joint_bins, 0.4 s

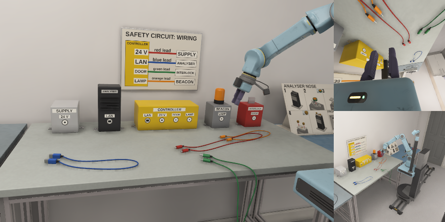R joints -4 28 31 106 -10 44 -62, 493 278 1007, 5 32 -95, -99 17 1, 26. Torso joints 509. Base. Camera -461 850 1230, 93 -26 -25, -26 -96 6

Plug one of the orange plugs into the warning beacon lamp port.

145 171 147 106 116 132 67 93 128 128 128 128
